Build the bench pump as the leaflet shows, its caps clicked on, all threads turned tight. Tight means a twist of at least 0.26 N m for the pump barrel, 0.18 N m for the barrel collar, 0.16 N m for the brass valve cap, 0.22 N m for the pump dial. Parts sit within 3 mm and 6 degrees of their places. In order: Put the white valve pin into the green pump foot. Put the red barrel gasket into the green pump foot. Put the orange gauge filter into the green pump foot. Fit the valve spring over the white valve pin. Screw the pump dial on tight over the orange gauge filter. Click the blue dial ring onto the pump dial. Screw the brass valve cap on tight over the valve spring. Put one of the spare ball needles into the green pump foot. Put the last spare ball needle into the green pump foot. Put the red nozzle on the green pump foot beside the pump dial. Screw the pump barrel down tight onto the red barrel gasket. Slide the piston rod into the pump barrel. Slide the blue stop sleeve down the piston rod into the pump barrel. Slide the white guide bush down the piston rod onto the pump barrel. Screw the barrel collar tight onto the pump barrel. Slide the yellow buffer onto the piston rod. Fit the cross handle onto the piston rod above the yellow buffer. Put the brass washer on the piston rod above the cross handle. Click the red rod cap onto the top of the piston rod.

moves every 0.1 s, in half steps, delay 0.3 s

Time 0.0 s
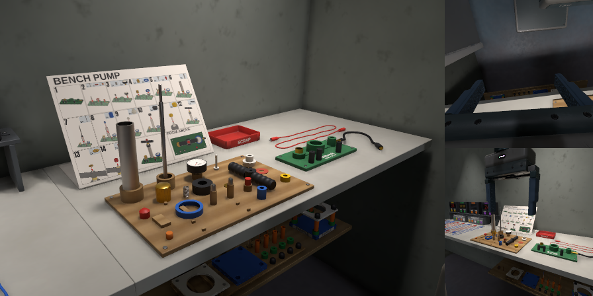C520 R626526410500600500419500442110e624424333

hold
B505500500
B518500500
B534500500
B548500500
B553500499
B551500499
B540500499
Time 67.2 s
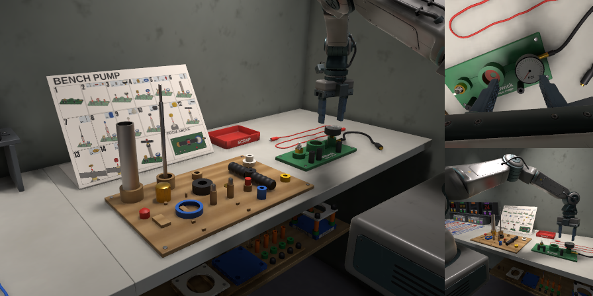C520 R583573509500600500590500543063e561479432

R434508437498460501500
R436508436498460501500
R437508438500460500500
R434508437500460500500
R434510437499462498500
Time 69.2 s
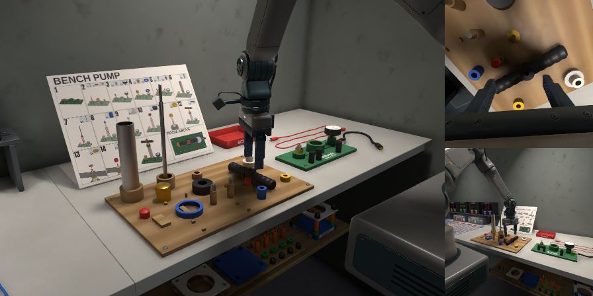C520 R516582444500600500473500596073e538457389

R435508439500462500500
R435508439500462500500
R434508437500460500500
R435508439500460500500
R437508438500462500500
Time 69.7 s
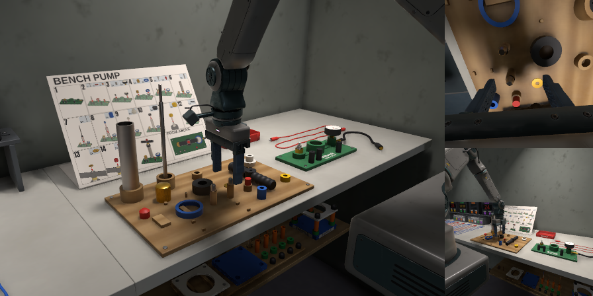C520 R500584427500600500441500581073e534459380

R446514447500468500500
R459522460500476500500
R477524478498486501500
hold
hold
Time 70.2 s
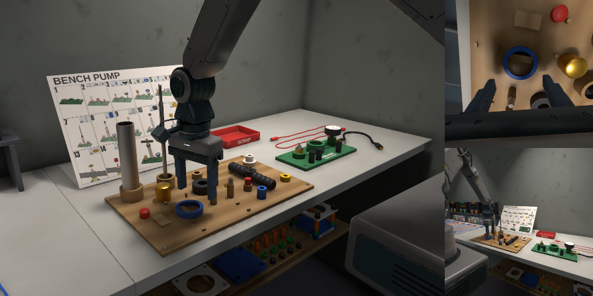C520 R484587411501600501418500557073e528462373

R500500500
hold
R500508500500498500500
R503524501499496503500
R503530501499496503500
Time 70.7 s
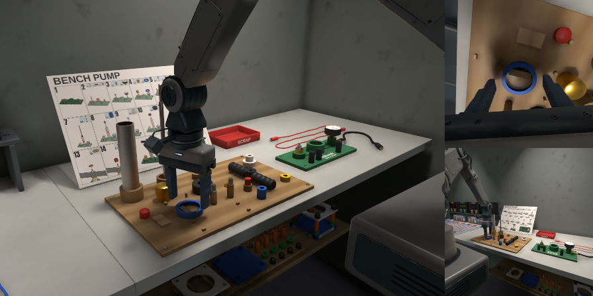C520 R481590408500600500414500552073e527465373

R502522504
R498508501
hold
R500502500
R502500499500500500475
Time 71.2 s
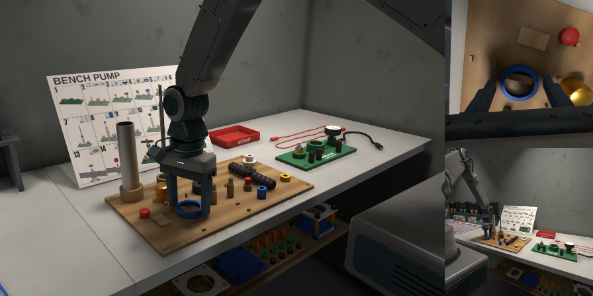C520 R481595409499600499413500550073e525467375

hold
R500500500
hold
hold
hold
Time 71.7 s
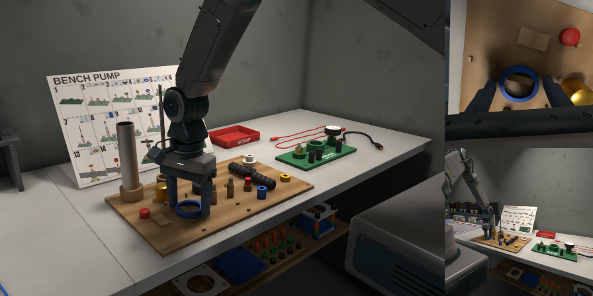C520 R481595409499600499413499550073e525467375

hold
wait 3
R501472502
R505442504
R515418512500496500500
R528414524500490500500
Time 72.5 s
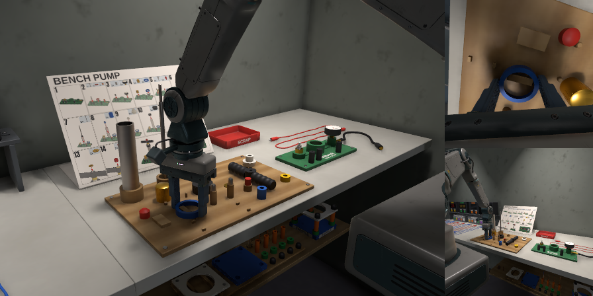C520 R481595409499600499413499550059e525467375

R548428545500482500500
R566448563500476500500
R579474574499472498500
R582490579499470498500
R584500580500470500500e537490553
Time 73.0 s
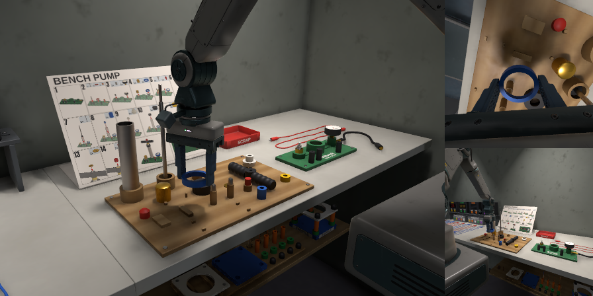C520 R486577414498600500410499544059e535455375

R584500580500470500500
R585500578502470499500
R583500578502470499500
R584500580500470500500
R584500580500470500500
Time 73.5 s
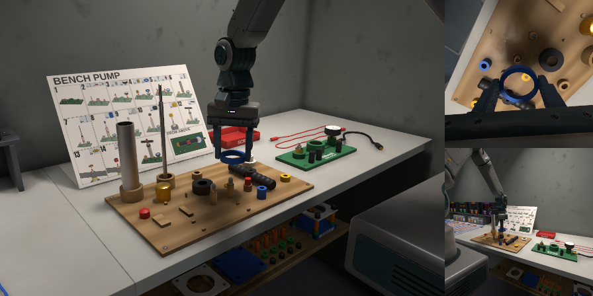C520 R507574434499600499402499519059e546450388

R584500580500470500500
R583502578502470499500
R583500578502470499500
R583500578500468500500
R584500580500468500500
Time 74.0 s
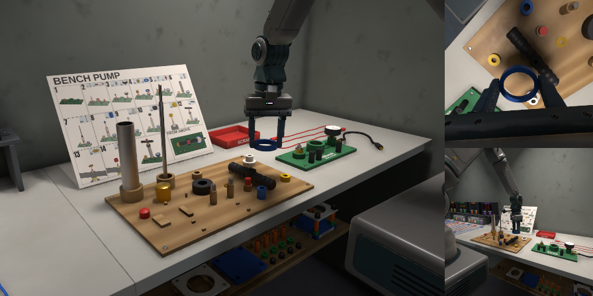C520 R526574453499600500400499495059e557450403

R584502580500470500500
R583500581502470499500
R582500579502470499500
R584500580502470499500
R584500580500470500500
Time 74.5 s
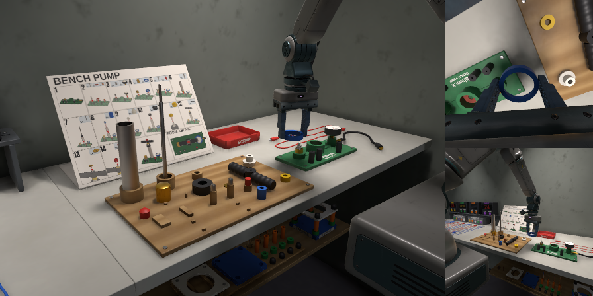C520 R549574476499600499406499465059e570453416

R584500580500470500500
R583502578500470500500
R582500579502470499500
R580502576502470499500
R562512558502476499500
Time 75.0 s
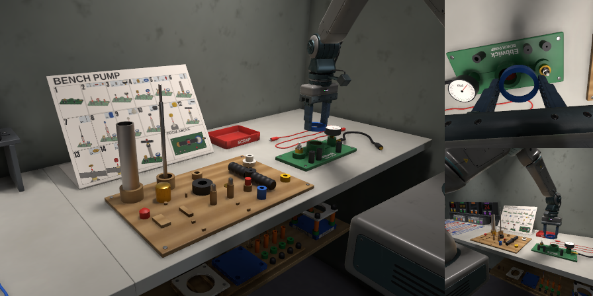C520 R571574497499600500419499441059e584461429

R540522538500486500500
R516516519500494500500
hold
hold
hold
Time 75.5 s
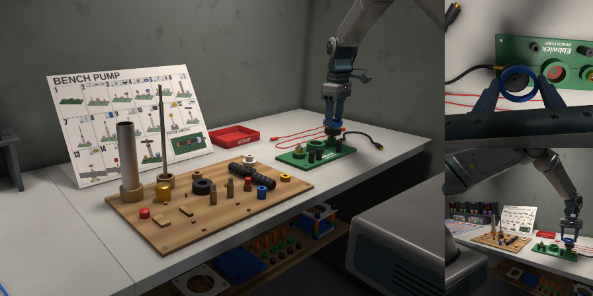C520 R588577513499600500434499425059e595471438

R500508500
R500514500
R500516500
R500510500
R500508500
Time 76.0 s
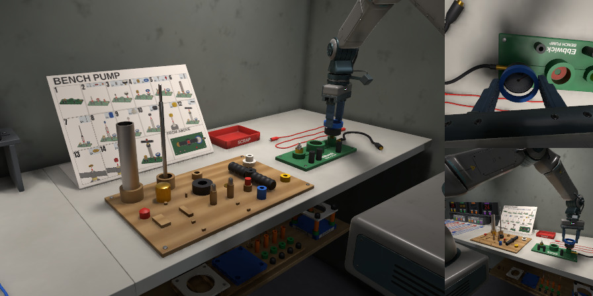C520 R588578514499600500434500424059e595473439

hold
hold
R500502500
R500498500
R500496500
hold
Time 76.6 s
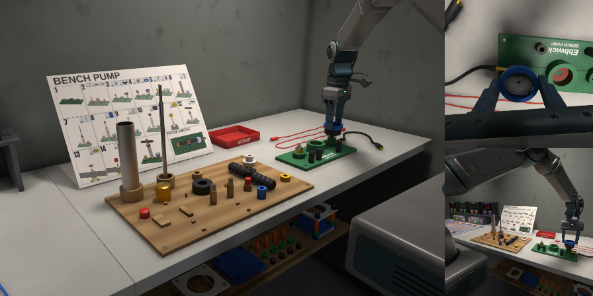C520 R588579514500600500434500425059e595474439

hold
hold
R500504500
R500508500
hold
hold
